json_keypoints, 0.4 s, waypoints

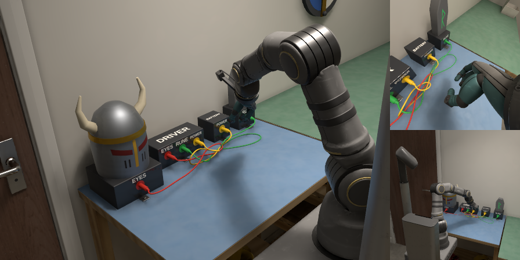R 499 -133 136, 39 29 -87, 2 -95 -31, 13, tips 14 22 91, 14 57 92, 5 36 62. Base. Camera -240 670 655, 68 -59 -44, -68 -73 -7
{"arm": {"points": [451.8, -168.3, 240.4, 498.8, -117.9, 140.8, 499.5, -149.0, 130.7], "thumb": [13.9, 21.5, 90.7], "index": [14.1, 57.3, 91.9], "middle": [4.8, 36.2, 61.8]}, "base": [0.0, 0.0, 0.000]}

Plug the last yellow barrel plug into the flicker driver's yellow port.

{"done": true}
